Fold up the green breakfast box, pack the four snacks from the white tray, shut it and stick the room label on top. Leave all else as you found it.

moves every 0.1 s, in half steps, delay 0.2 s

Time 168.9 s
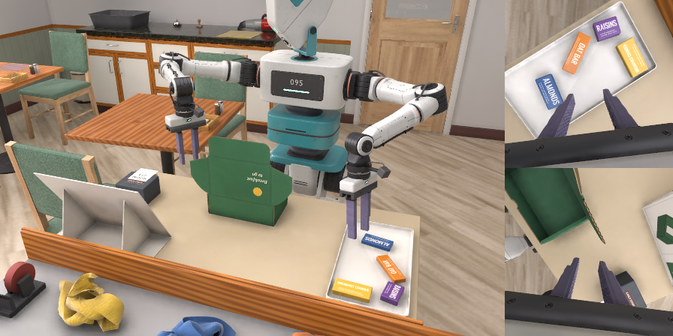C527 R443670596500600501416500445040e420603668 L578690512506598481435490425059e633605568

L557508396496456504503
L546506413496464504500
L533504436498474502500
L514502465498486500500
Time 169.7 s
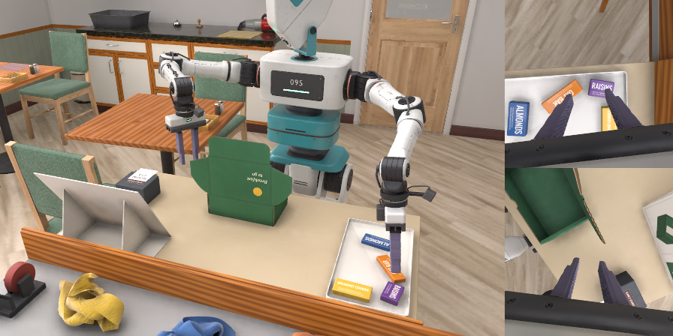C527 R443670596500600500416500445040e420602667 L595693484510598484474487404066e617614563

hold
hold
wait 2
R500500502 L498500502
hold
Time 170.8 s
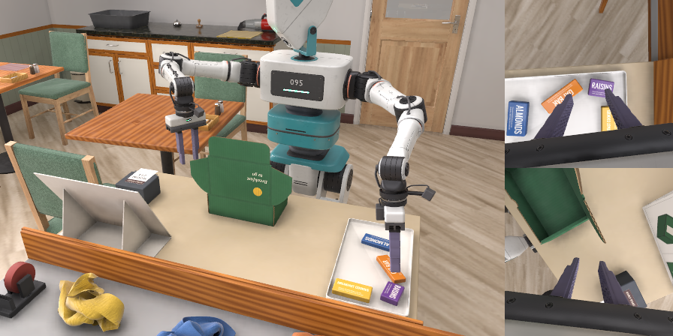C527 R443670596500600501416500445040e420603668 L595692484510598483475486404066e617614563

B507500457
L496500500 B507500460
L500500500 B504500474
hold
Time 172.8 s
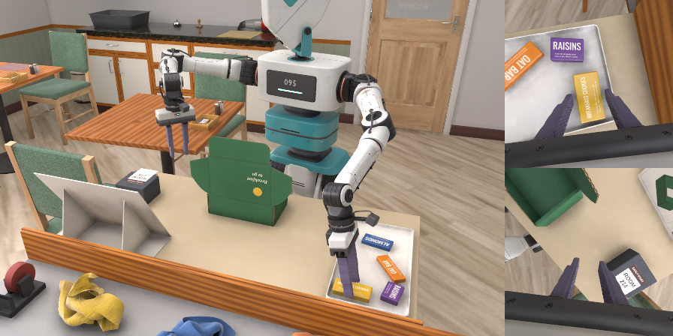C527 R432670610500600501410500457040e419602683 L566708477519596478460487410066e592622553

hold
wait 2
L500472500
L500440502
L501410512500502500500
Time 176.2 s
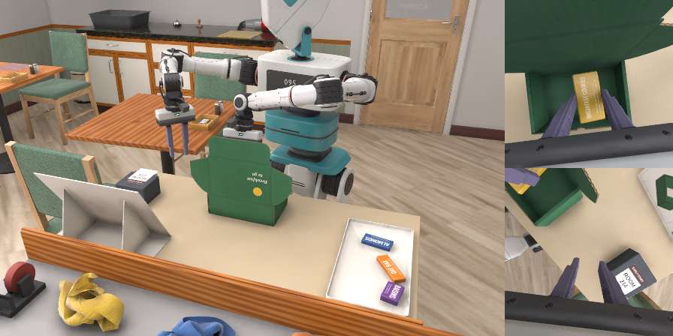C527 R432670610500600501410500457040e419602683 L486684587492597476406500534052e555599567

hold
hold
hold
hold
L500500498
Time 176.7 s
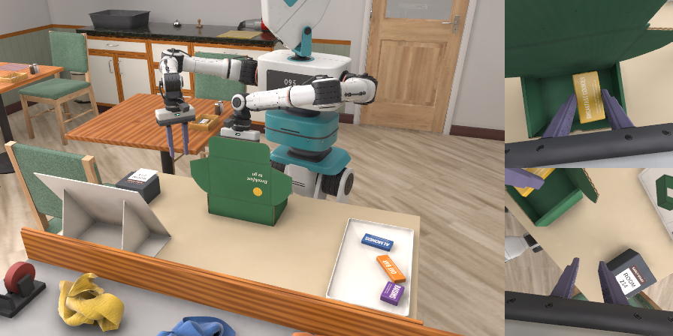C527 R432670610500600501410500457040e419602683 L484683587491597476406500535052e554599568

hold
L500500498
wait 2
L500524500
L498552502
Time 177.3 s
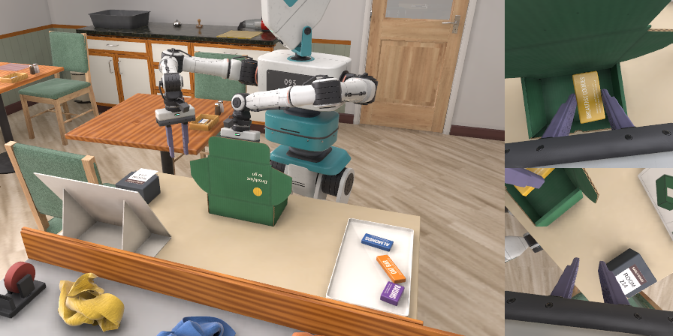C527 R432670610500600501410500457040e419602683 L484683587491597476406500535052e554599568

L498576504
L496590502
L496582502
L498560502
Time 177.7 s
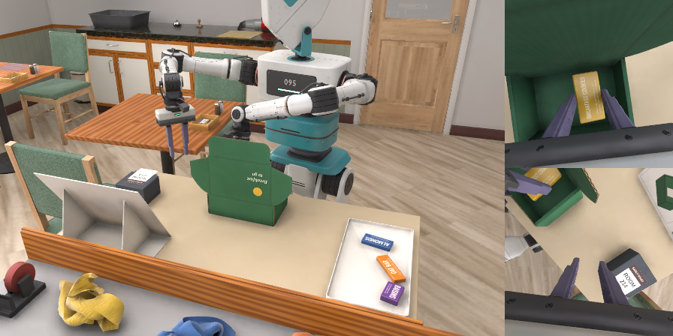C527 R432670610500600500410500457040e419602683 L484696587491597476406500535052e552605568

L500532500
L500514500500500500513
hold
L500504500
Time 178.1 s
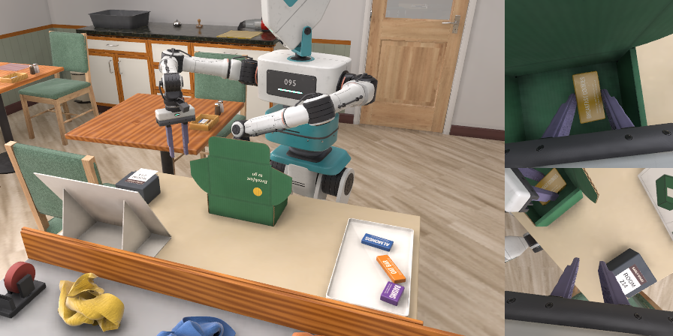C527 R432670610500600500410500457040e419602683 L484708587491597476406500535052e550613569

hold
L500502500
hold
hold
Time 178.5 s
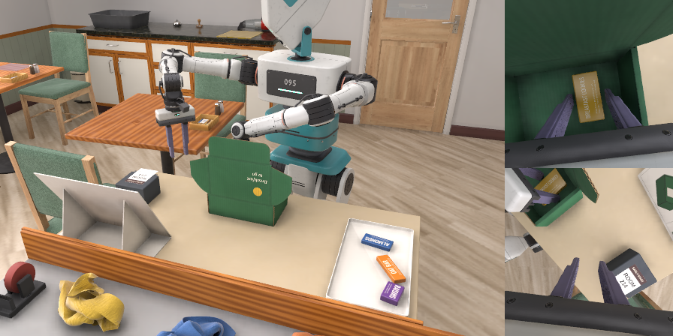C527 R432670610500600501410500457040e419602683 L484708587491597476406500535065e550614569

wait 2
L500472500
L502440500
L506410498500498500500
L516398495500494500500
L551422482502486500500
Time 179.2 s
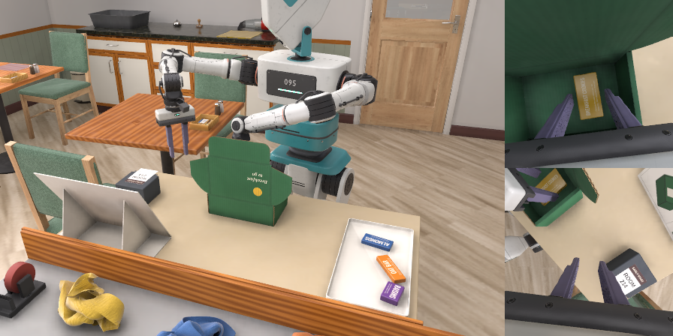C527 R432670610500600501410500457040e419602683 L484702587491597476406500535065e551610568

L588456470506476500500
L609484464508470501500
L615500462506468502500e601490463
L615508460506466500500e606492469
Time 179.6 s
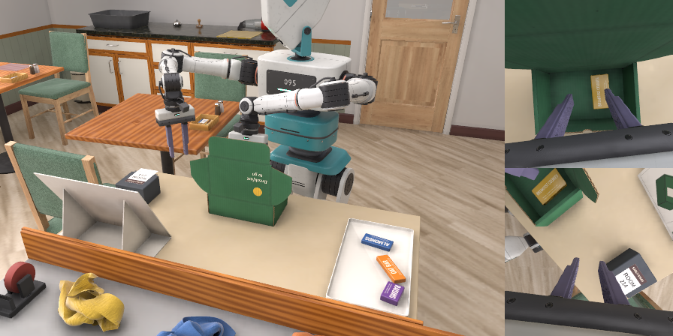C527 R432670610500600500410500457040e419602683 L495685584492597477403498525065e563600563

L615508458508464501500e614500476
L615508456508462501500e619506484
L614510454508460501500e623510495
L612512452508460501500
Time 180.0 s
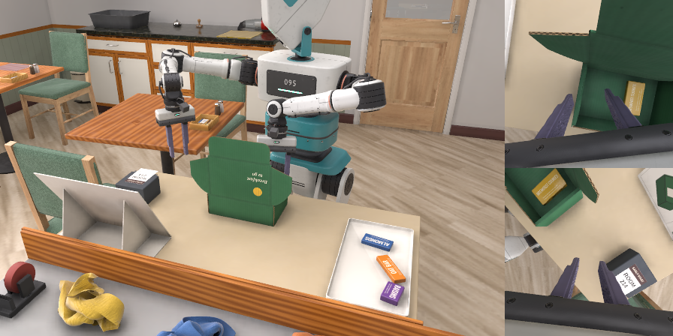C527 R432670610500600500410500457040e419603683 L520685575496598480400495499065e587598555

L610512450508460501497
L608512447508458501500
L606512445508458501500
L604512441508460501500e605522545
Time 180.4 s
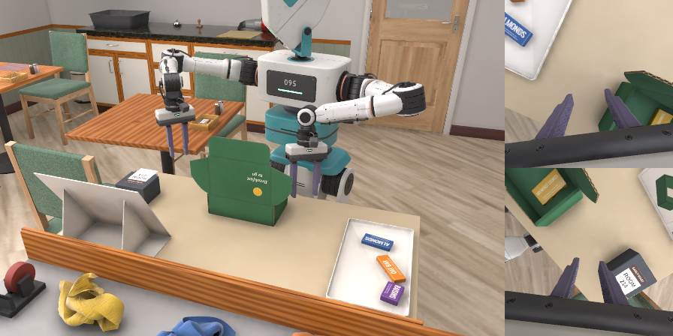C527 R432670610500600500410500457040e419603683 L544687564499599486405494469065e616602556

L601512439508460501500
L599512437506460500500
L597514435506460500500
L595514431508460501500
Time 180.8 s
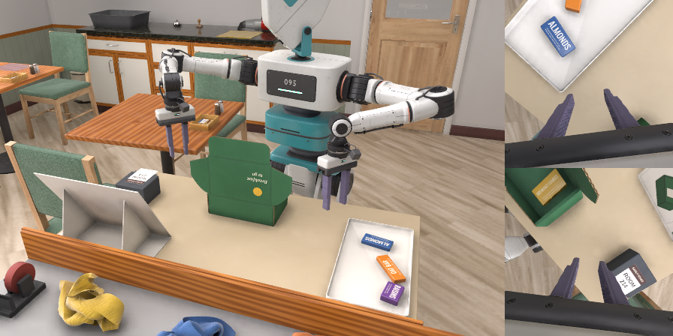C527 R432670610500600500410500457040e419602683 L568690551500600493420496441062e640608566

L591512432506462500500
L576510443504470500500
L555508458502478500500
L528504476500488500500
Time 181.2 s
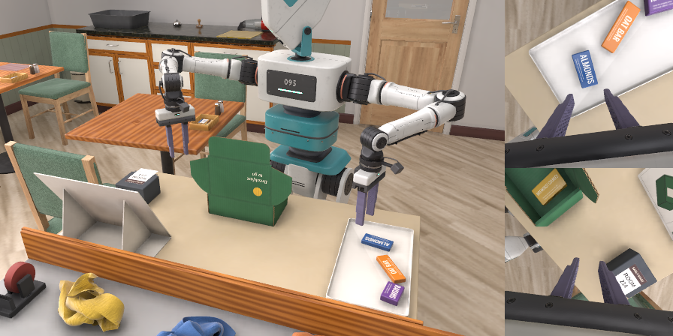C527 R432670610500600500410500457040e419603683 L589693537500600499441499419062e652613576

L509500493
hold
hold
L500516498
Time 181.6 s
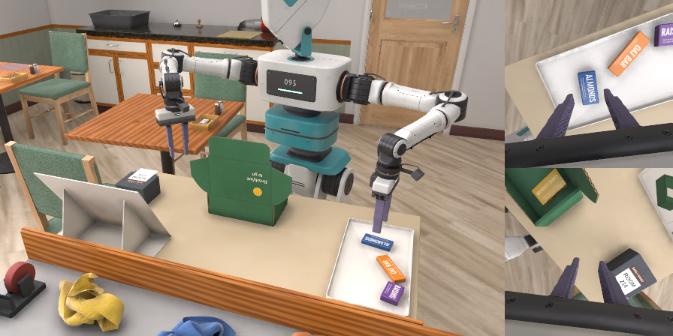C527 R432670610500600500410500457040e419602683 L596694531500600500450500413062e654614578

L500534498
L500552498
L500560498
L500554498e487500489
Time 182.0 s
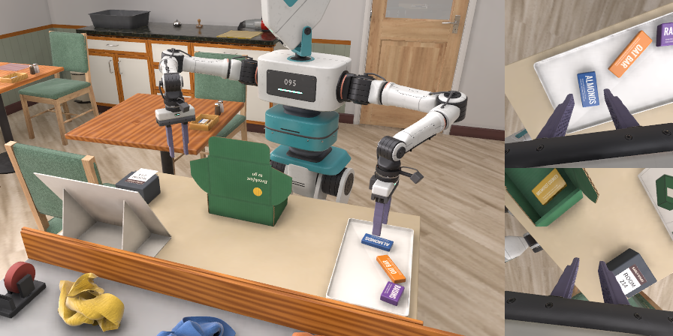C527 R432670610500600500410500457040e419602683 L596698531500600500450500414062e654615577

L500540498500500500479e489498491
L500522500e494500496
L500508500
hold
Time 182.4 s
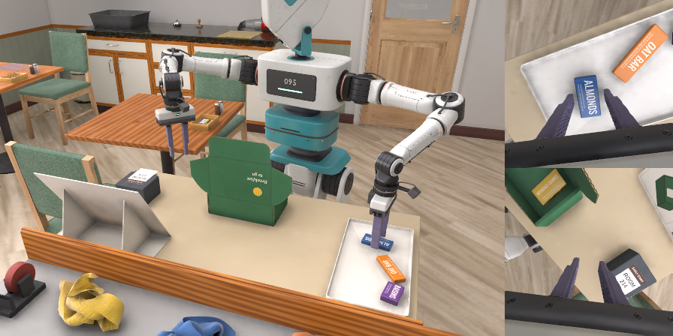C527 R432670610500600500410500457040e419602683 L597709530500600500450500414062e651615575

hold
hold
L500500500500500500496
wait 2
L500472500
L498438502
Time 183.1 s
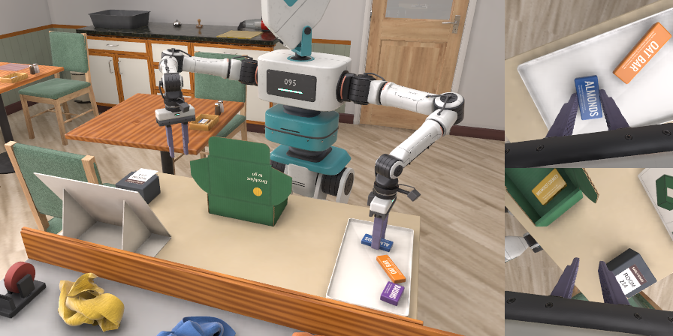C527 R432670610500600500410500457040e419602683 L597710530500600500450500414044e651615574

L487410509500506500500
L474400522500512500500
L445426544502522500500
L419462566502534498500
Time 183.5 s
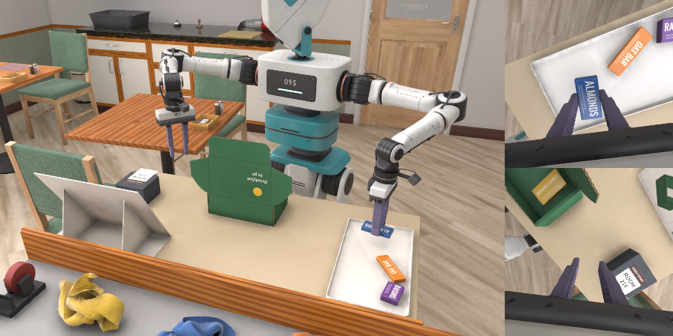C527 R432670610500600501410500457040e419602683 L595695532500600499447499415044e653614577

L404486575502540498500e455472461
L402496577502542500500
L402496577502542502500
L400498579502544502500
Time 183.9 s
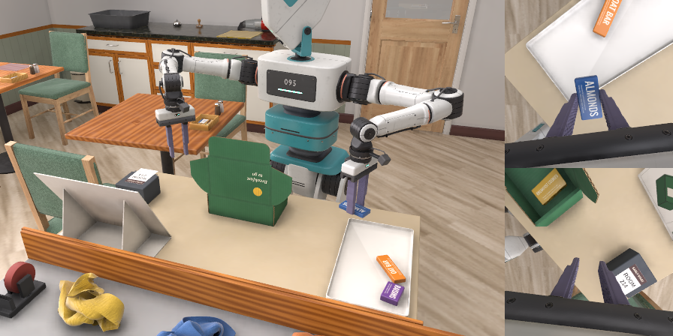C527 R432670610500600501410500457040e419602683 L577687546501600500427500431044e648610572

L396498575500544502500
L395498571502544502500e397474455
L393498567502546502500e384474462
L391498563502548502500e376480471
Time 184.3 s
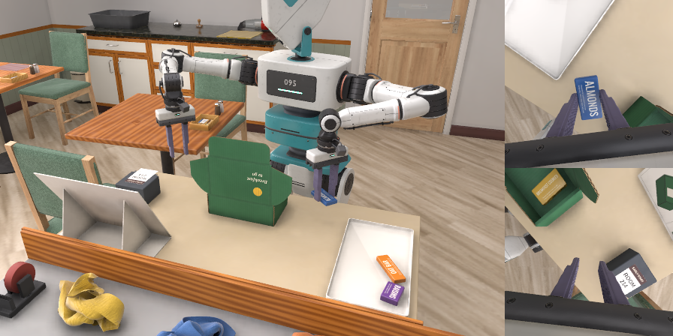C527 R432670610500600501410500457040e419603683 L555686563501600499409500459044e631605561

L388498556500550500500
L382496548500550502500
L379496534502550502500
L380496520502550502500
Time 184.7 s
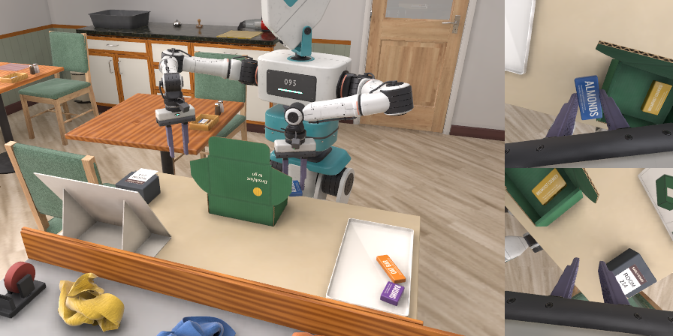C527 R432670610500600501410500457040e419602683 L530686576501600500400501496044e603600555

L399498511500544502500
L425498505500532502500e437502516
L458498499500516504500
hold
